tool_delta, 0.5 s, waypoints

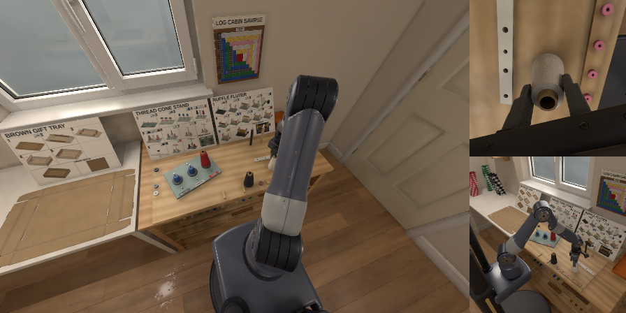R 226 686 535, 0 100 1, 62 1 -79, 39. Base. Camera 1533, 0 78 63, 100 0 0

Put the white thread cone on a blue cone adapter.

R437458450499500500492 B500500500
